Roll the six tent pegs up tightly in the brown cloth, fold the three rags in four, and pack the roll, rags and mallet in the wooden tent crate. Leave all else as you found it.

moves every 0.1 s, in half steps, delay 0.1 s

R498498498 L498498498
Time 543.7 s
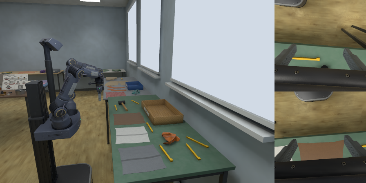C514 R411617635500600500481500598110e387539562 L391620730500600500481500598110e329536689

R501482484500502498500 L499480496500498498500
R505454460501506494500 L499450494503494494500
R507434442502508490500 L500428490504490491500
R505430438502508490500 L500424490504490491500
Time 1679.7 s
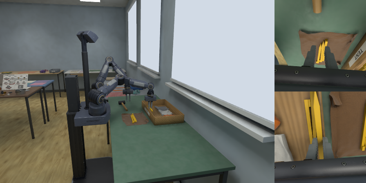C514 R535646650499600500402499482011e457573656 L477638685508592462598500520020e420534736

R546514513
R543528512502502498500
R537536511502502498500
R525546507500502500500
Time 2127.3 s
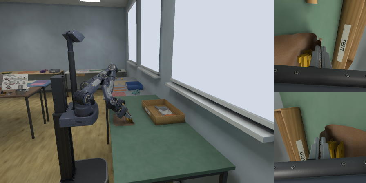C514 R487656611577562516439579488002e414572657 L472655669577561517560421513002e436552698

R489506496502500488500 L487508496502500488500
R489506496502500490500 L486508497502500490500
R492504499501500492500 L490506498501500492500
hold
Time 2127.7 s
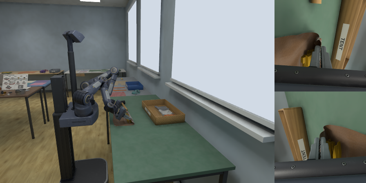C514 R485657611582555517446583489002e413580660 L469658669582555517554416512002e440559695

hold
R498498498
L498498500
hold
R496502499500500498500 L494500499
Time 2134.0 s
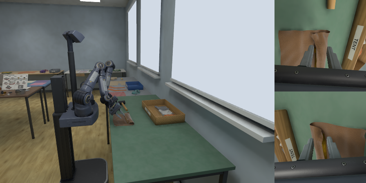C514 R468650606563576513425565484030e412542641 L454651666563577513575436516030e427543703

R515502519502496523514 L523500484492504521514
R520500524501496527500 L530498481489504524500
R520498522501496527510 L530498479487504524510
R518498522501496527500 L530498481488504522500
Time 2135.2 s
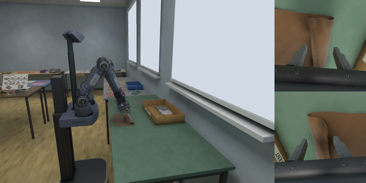C514 R477651616528594517407531481061e435528575 L467651658533594496593469520061e422540709

R516520525503496527500 L528520479487500524500
R517520528503496529504 L529520477485500524504
R517518528501496529500 L527518476485500524500
R517518528501496527500 L526518478487498524500
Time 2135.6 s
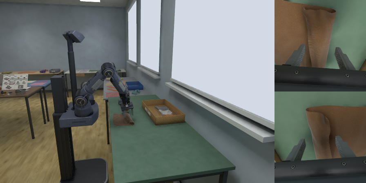C514 R481655621510598518403514479070e446539566 L473655654517598488596486522070e428550713

R511512520503498519500 L519512485490498519500
R502506509 L508504491495500507500
R498500502500500502500 L498500498
R496498499
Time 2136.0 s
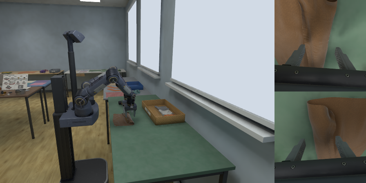C514 R484658625495598520403500477070e453548565 L477658651505598481597500523070e433559715

R498498500500500500500
R500500500500500500497
R498502500 L498502500
R496506499 L496506499500500500497
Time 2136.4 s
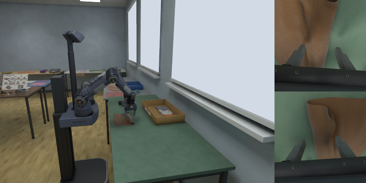C514 R484658625495598519403500477070e453548565 L477658651505598481597500523070e433559715

R496510499 L496510499
R496512499500500498496 L496510499
R496512501 L496510499
R496510501 L496510499
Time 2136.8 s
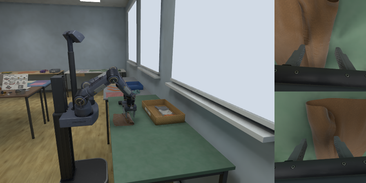C514 R484660625495598519403500477063e454549566 L477660651505598481597500523067e434560715

R496508499 L498508502
L498504502
hold
hold
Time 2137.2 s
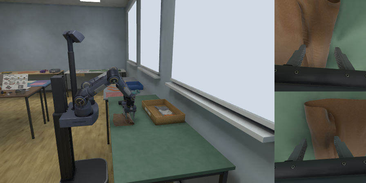C514 R483662625496598519403500477063e454550566 L477662651505598481597500523067e434561714

hold
R500500500 L498500500
R500504500 L498502500
R498506500 L498506500
R498506500 L498508500
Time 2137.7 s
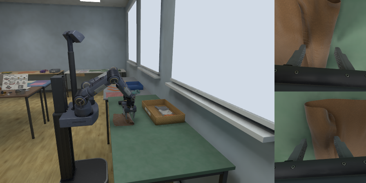C514 R483663625496598519403500477063e455550566 L476662651505598481597500523067e435561714

R498508502 L498508500
R498508502 L498506500
R498506500 L498506500
R498506500 L498506500
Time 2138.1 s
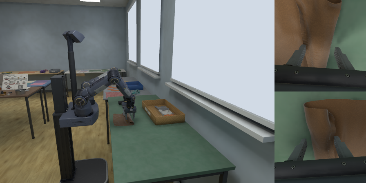C514 R483664625496598519403500477063e455551567 L476664651505598481597500523067e435562714

R498506500 L498508500
R498506500 L498508502
R498506500 L498506502
R498508500 L498506500
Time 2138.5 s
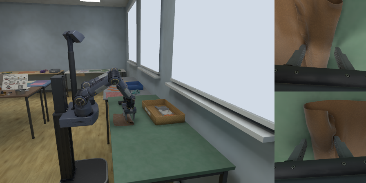C514 R483666625496598519403500477063e456552567 L476666651505598481597500523067e436563714

R498508502 L498506500
R498508502 L498508500
R498506500 L498508500
R498506500 L498506500
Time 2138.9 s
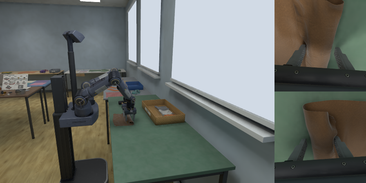C514 R483668625496598519403500477063e457553568 L476668651505598481597500523067e436564713

R498504500 L498504500
hold
hold
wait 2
R498498500500500500497 L498498500500498502497
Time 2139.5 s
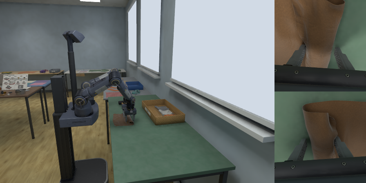C514 R483669625496598519403500477063e457554568 L476669651505598481597500523067e437565713

hold
R496500499 L500498502500500500500
hold
R498498500 L498498500
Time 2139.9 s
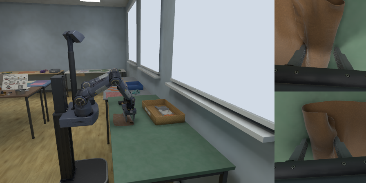C514 R483669625496598519403500477060e457554568 L477669651504598481597500524064e437565713

R498498500500500500497 L498500500500500500497
L498500500
L498498500500500500497
R498498500500500500497 L498498500
